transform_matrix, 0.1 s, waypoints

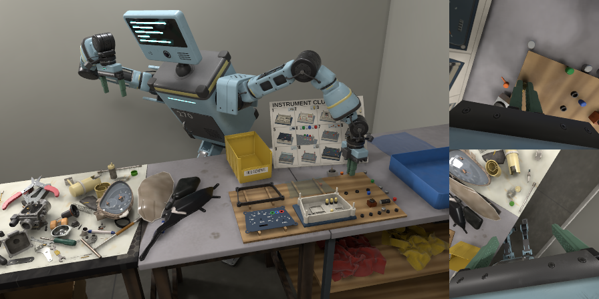R 393 -179 376, 0 0 -100, 0 -100 0, 110. L -15 733 29, 3 -2 -100, 61 79 0, 8. Base. Camera 1243 1065 792, -70 -55 -46, -59 81 -7
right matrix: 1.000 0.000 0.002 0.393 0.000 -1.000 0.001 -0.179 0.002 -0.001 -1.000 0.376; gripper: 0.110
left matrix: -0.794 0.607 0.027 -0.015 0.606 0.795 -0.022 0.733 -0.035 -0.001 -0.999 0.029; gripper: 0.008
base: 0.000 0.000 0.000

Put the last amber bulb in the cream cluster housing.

right matrix: 1.000 0.000 0.000 0.393 0.000 -1.000 0.000 -0.179 0.000 0.000 -1.000 0.376
left matrix: -0.725 0.688 0.022 -0.008 0.688 0.726 -0.016 0.728 -0.027 0.004 -1.000 0.047; gripper: 0.006
